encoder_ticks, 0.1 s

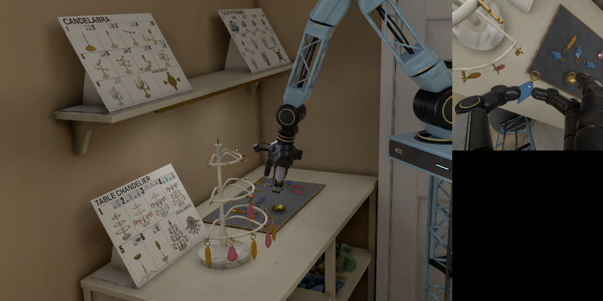R joints 6 32 -22 132 22 6 67, 523 -267 194, 13 -23 -96, -39 -91 17, 18, tips 0 -25 158, 30 99 174, 0 17 160, -30 100 174. Torso joints 652. Base. Camera 1190 1319 788, -29 -92 -26, -95 31 -5
2115,2408,1795,3548,2294,2119,2810,18,0,-25,158,30,99,174,0,17,160,-30,100,174,652,0,0,2048

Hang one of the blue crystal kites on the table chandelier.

2021,2391,1734,3573,2314,2117,2858,3,0,-19,155,30,95,176,0,8,156,-30,96,176,652,0,0,2048
